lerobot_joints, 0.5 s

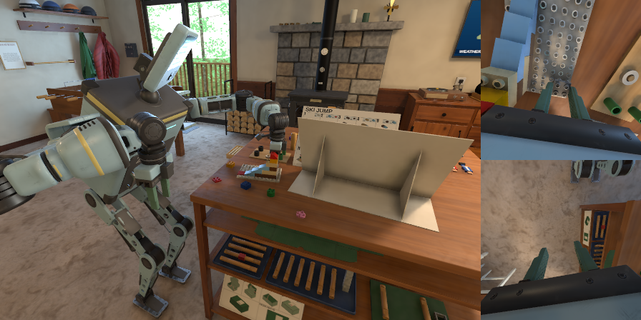R joints 136 65 -84 127 -74 101 -127, 400 -284 150, 0 1 -100, -18 98 1, 50. L joints 130 46 -101 90 95 -84 54, 571 284 37, -1 1 -100, -18 98 1, 31. Torso joints 317. Base. Camera 839 -711 540, -37 82 -43, 91 41 0
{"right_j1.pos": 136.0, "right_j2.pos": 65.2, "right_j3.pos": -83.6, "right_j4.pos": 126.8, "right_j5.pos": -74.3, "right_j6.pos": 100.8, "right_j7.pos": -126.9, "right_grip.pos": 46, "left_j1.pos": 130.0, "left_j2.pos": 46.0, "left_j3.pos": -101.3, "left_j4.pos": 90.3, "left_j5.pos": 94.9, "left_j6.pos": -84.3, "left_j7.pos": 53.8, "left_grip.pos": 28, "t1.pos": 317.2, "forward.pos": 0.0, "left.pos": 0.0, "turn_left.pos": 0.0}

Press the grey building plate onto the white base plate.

{"right_j1.pos": 136.0, "right_j2.pos": 65.1, "right_j3.pos": -83.6, "right_j4.pos": 126.8, "right_j5.pos": -74.3, "right_j6.pos": 100.8, "right_j7.pos": -126.9, "right_grip.pos": 46, "left_j1.pos": 129.3, "left_j2.pos": 46.3, "left_j3.pos": -101.4, "left_j4.pos": 90.5, "left_j5.pos": 94.3, "left_j6.pos": -83.7, "left_j7.pos": 54.0, "left_grip.pos": 0, "t1.pos": 317.2, "forward.pos": 0.0, "left.pos": 0.0, "turn_left.pos": 0.0}
